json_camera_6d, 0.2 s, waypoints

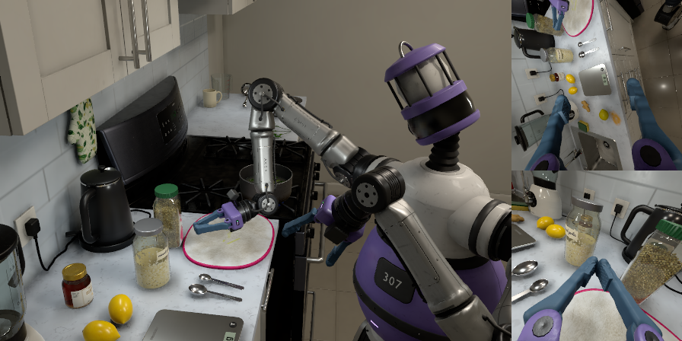R -163 164 1387, -91 31 -27, -38 -38 84, 0. L 108 145 961, -47 54 70, 82 57 11, 92. Camera 828, 0 -91 -41
{"right": {"position": [-0.163, 0.164, 1.387], "rotation": [-0.157, -0.872, -0.465, -0.381, -0.381, 0.842], "gripper": 0.000}, "left": {"position": [0.108, 0.145, 0.961], "rotation": [0.334, -0.621, 0.709, 0.818, 0.565, 0.109], "gripper": 0.092}}

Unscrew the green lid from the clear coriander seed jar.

{"right": {"position": [-0.163, 0.164, 1.387], "rotation": [-0.157, -0.871, -0.465, -0.385, -0.379, 0.841], "gripper": 0.001}, "left": {"position": [0.109, 0.145, 0.960], "rotation": [0.333, -0.622, 0.709, 0.817, 0.565, 0.113], "gripper": 0.092}}
